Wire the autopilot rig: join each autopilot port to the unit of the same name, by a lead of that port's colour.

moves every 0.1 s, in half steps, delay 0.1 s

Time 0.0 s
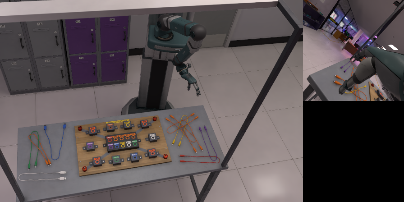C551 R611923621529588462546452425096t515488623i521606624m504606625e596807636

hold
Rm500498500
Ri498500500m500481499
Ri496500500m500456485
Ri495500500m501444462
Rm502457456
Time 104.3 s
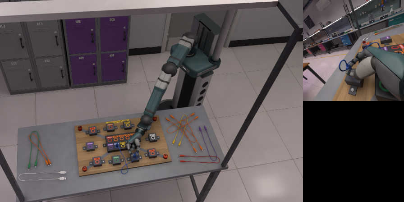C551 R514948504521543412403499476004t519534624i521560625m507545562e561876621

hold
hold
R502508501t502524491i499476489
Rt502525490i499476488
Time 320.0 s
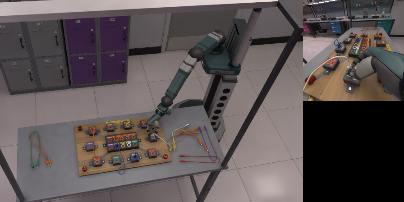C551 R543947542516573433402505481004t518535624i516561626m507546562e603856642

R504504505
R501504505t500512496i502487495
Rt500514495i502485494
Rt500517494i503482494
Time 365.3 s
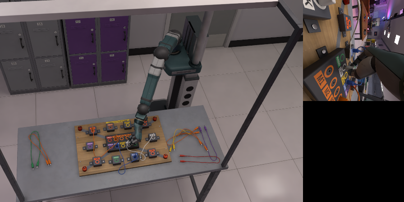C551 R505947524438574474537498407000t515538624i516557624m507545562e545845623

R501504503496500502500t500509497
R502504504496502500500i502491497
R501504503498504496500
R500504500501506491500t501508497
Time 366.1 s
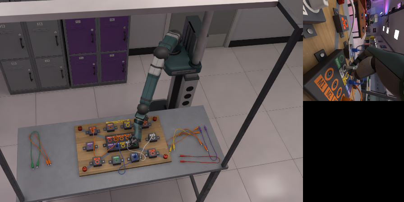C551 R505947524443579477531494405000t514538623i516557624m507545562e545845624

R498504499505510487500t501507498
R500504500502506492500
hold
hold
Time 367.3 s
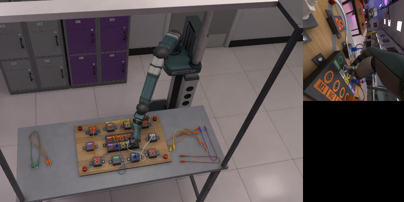C551 R506947525449584482524494403000t514539623i516557625m507545563e544845624

R501512503
R503514502
hold
R504514505
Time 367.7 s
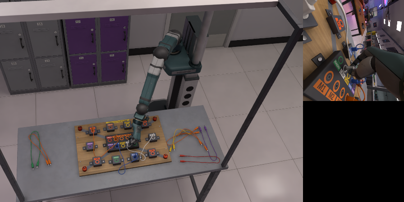C551 R506948524449584482524494403000t513539623i516557625m507545563e544845624

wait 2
R502514504
hold
Rt504515494i503481492
R501514505t504517493i503480491m500500499
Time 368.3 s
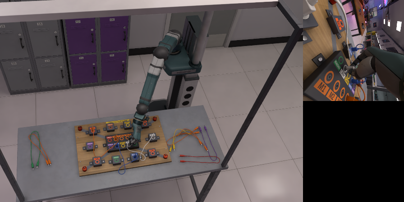C551 R506948524449584482524494403000t513539623i516558625m507545563e544845624

R502514508t505517493
R502514508
R502514508
R504514505
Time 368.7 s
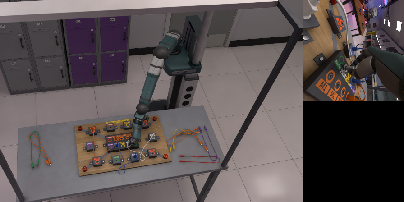C551 R506948525449584482524494403000t514539623i516558625m507545562e544845624

R505514503
R504516500
R502516501
R501516503
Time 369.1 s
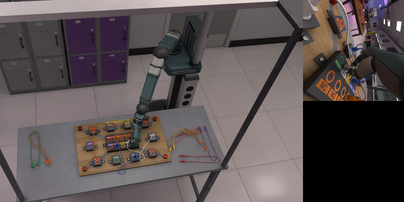C551 R506948525449584482524493403000t514539623i516557625m507545562e544845624

R500516504
hold
R504516505
R504516505
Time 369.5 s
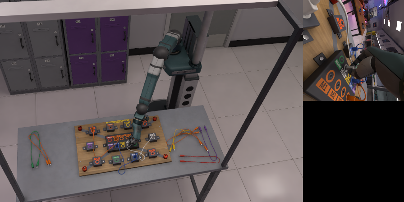C551 R505948525449584482524494403000t514539623i516557625m507545562e544845624

hold
hold
Rt505522491i505476489
R502516501t504523490i505475488
R503518499
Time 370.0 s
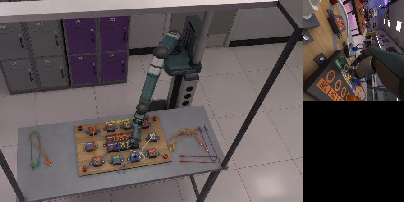C551 R506948525449584482524493403000t514539623i516557625m507545562e544845624

hold
R504518505t505523490
R505518507
hold
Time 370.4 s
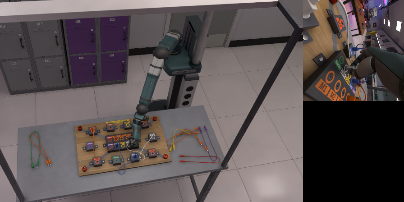C551 R506948525449584482524493403000t513540623i516557625m507545562e544846623

R500520507
hold
R500520504
R502520504
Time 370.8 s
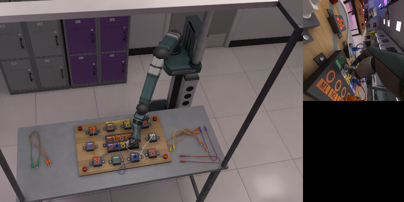C551 R505948525449584482524493403000t513540623i516558625m507545562e544846624

R503520502
R504520505
hold
hold
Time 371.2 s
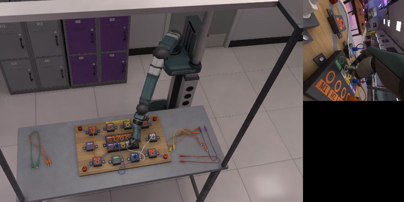C551 R506949525449584482524493403000t513540623i516557625m507545562e544846623

Rt507526488i506471485
R503522506t508528486i507469483
R503524506i507468482
Rt506530484i506469483
R503526506
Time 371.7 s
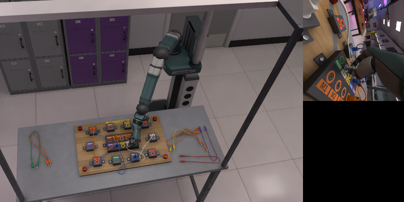C551 R506949525449584481524493403000t513540623i516557625m507545562e544846623

hold
R501526505
hold
R501528505
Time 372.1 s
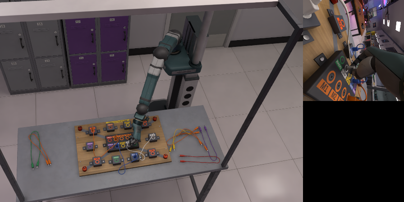C551 R506949525449584481524493403000t513541622i516558625m507545562e544846623

R504528505
hold
R503526506
hold
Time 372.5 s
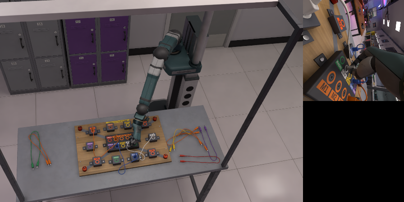C551 R506949525449584481524493403000t512542622i516559625m507545562e544846623

hold
R503522506
R502522508t506527486i506468483
hold
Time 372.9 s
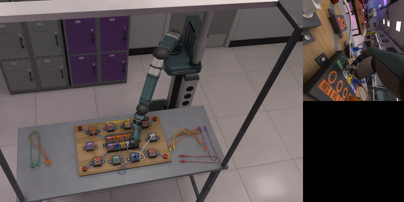C551 R506950525449584481524493403000t513542622i516559625m507545562e544846623

R499520509t506526487i506469484
hold
R500522507
hold
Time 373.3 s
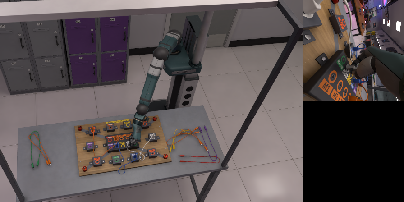C551 R506950525449584481524493403000t513542622i516559625m507545562e544846623

hold
hold
R499522509
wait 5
R501516505t506527486i506468483
R500510504t505521490i505475488
R501504503t501508497i501491497
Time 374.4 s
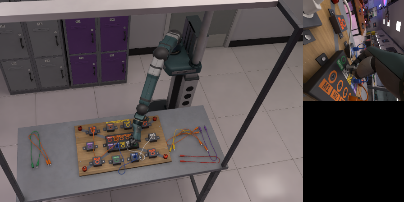C551 R506950525449584481524493403000t513542622i516559625m507545562e544846623

R502500501t500499500i500501500
Rt500497500i500503500
R499500502t500496500i500504500
hold
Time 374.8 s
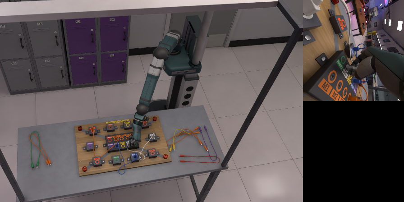C551 R506949525450585483524494403000t513539623i516562625m507545562e544846623

hold
Rt501496501i500499500m500499503
Rt501495501i499499500m500498507
R504496500t502494501m499499508
R514484504500498500500t501496501i500501500m499500505
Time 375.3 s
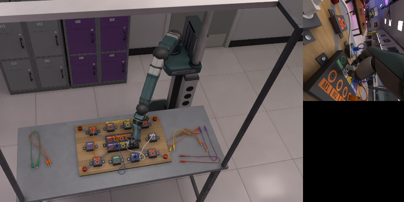C551 R506949525450585483524495403004t514534623i515563625m507544565e544846623

R524468510500496500500m500500502
R526442511m500500502
R521424508499500497500m500500502
R513422505494510490500t501499500m500500502
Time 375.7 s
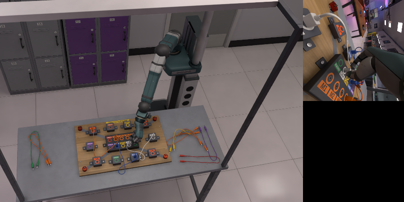C551 R510943527450585482526495404008t515530624i515564625m506543570e546839625

R505430503491518481500t501494500i500504500m500500502
R499442502488522477500m500500502
R497456501488522477500t500496500m500500502
R497472501491516483500
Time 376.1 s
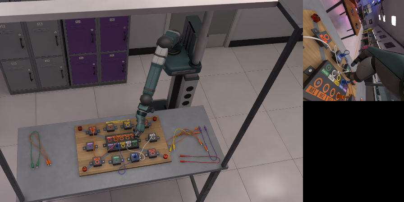C551 R512928527458589481515486402014t515526624i516567625m506543573e548829630

R497482501494510490500
R499492502
R500498500499502497500
R500500500
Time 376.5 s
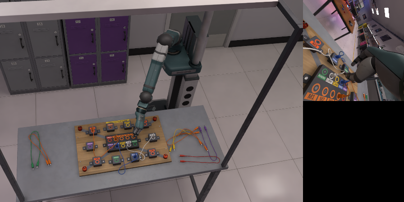C551 R512924527464591480505481402016t515525624i516568625m506543574e548826632

hold
B499500500
B491500498
B476500494
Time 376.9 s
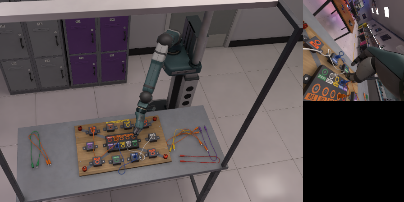C551 R512924527465592481504481402016t515525624i516568625m506543574e548826632

B460500490
B451501488
B449501487
B456500489
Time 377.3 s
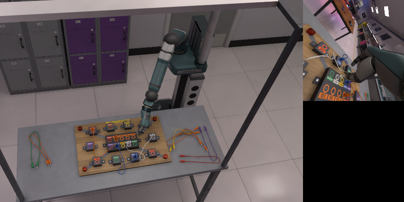C551 R522924533464592481502481402016t515525624i516568625m506543574e560826636

B470500494
B486500497
B492500498
B486500500
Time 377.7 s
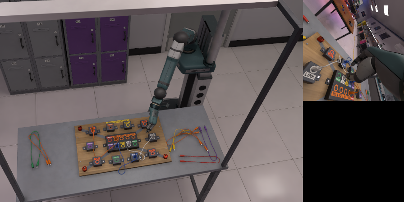C551 R532923537464591482500481402016t515525624i516568625m506543574e572826640

B473500500
B461500501
B452500501
B444500500
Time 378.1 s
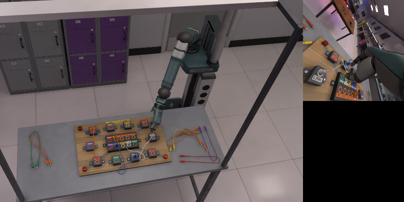C551 R541924539464592482500481402016t515525624i516568625m506543574e582826642

B438500500
B434500500
B432500500
B432500500
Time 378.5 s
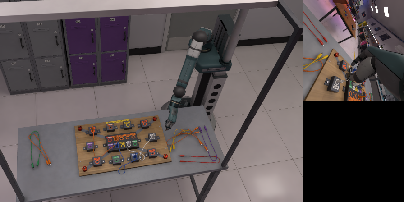C551 R566924544464592482500481402016t515525624i516568625m506543574e607826647

B434500500
B437500500
B443500500
B452500500
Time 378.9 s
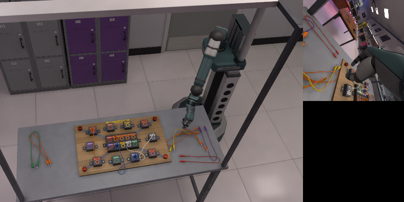C551 R593924550464591482500481402016t515525624i516568625m506543574e634826653

B462500500
B472500500
B482500500
B491500500
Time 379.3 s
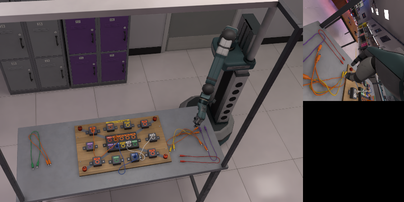C551 R610924554464591482500481402016t515525624i516568625m506543574e651826657

B487500503
B474500506
B458500510
B450500512
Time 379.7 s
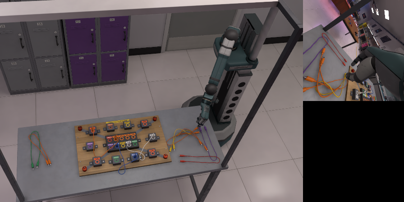C551 R616924554464592482500481402016t515525624i516568625m506543574e658826658

B450499513
B459500511
B474500506
hold
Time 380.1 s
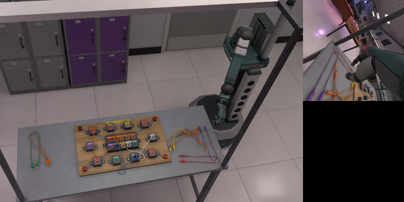C551 R643924556464591481504481402016t515525624i516568625m506543574e680826661

hold
hold
hold
hold
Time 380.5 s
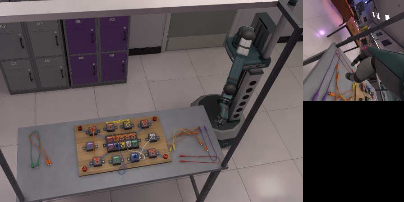C551 R645924556465592481504481402016t515525624i516568625m506543574e682826661

hold
hold
R499502502498504496500
R499504506495508493500
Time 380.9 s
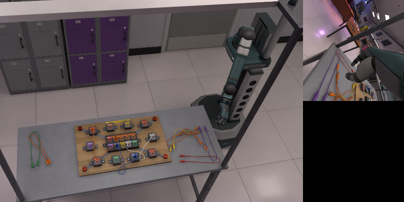C551 R645924557465592481504481402016t515525624i516568625m506543574e682826661

R497508510492514486500
R493510512489520480500
R492512514486524476500
R493514517486524476500
